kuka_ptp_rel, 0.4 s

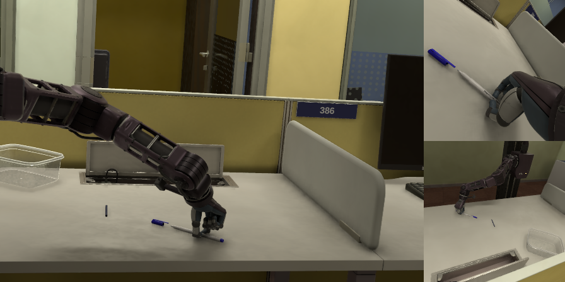R joints 79 36 119 80 -44 -61 -92, 286 -646 -2, 0 1 -100, 70 -71 0, 0, tips 15 29 90, 16 47 91, 6 38 54, -9 35 49, -18 35 44. Torso joints 584. Camera -1199 -260 545, 95 -25 -20, -24 -97 8

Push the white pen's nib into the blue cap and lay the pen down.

PTP_REL {A1 0.39, A2 -2.13, A3 -0.39, A4 2.00, A5 0.93, A6 -0.56, A7 -1.51}
